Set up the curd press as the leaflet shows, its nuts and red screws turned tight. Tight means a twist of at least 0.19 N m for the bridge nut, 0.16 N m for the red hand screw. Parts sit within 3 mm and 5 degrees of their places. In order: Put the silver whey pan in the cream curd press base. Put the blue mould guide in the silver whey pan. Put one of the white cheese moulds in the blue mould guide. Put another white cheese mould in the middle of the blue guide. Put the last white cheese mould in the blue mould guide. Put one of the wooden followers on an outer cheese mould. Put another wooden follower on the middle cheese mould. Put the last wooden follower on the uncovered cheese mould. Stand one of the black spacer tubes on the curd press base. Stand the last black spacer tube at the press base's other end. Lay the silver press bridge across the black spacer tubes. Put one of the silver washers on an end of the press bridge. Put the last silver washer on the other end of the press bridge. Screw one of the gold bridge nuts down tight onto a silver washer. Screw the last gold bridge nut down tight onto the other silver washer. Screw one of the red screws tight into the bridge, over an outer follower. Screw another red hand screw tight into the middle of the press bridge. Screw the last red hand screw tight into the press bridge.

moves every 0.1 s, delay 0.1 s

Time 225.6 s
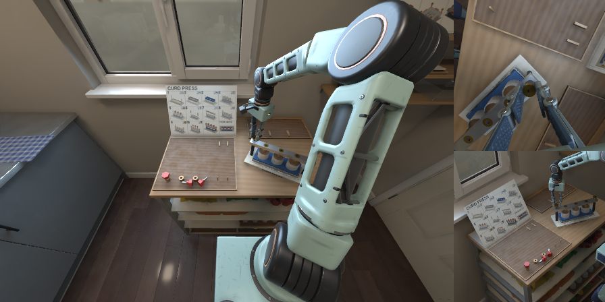C549 R535628387500600501443499582025e552518310

R500495500
R500498500
hold
hold
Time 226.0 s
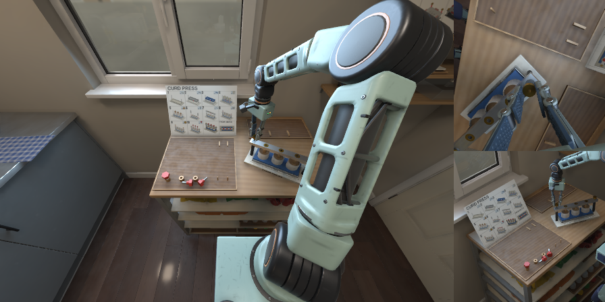C549 R535626387500600501443499582025e552518309

R500501500
R499503501
R499504501
R500505501
R500505500
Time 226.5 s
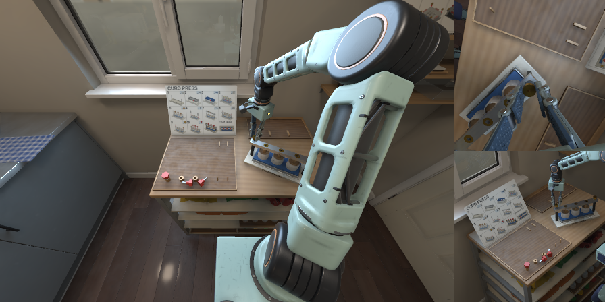C549 R534627387500600501443499582025e552518310

R500505500
R500505500
R500505500
R499504500
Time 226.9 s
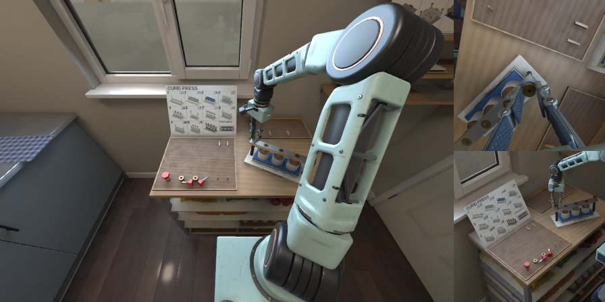C549 R535630387500600501443499582025e553519311

R500500500
hold
hold
hold
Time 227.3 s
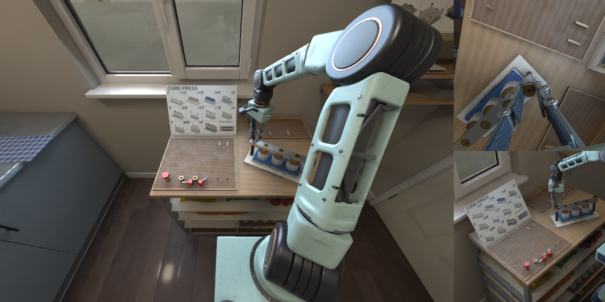C549 R535630387500600501443499582025e553519311

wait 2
R500500499500522500500
R500500499500545500500
R500501499500554500500
R500501499501554501500
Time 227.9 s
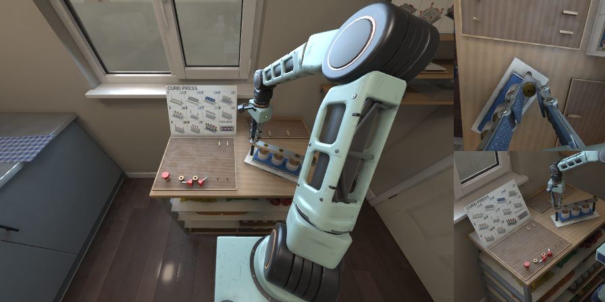C549 R535630387501600501473499596025e550518311

R500501499501554501500
R500501499500553500500
R500501499500554500500
R500501499500554500500
